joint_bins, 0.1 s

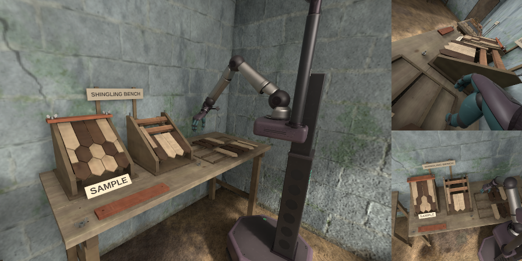R joints 2 54 -11 85 -119 -56 48, 588 25 927, 7 -1 -100, 18 98 0, 63, tips 15 8 124, 23 86 125, 7 86 125, -10 40 66, -21 39 60. Torso joints 770. Base. Camera -170 1168 1264, 55 -80 -25, -82 -57 4

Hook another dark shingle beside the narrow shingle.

134 138 126 119 126 122 127 167 128 128 128 128 128 128 128 128 128 128 128 128 128 128 128 128 128 128 128
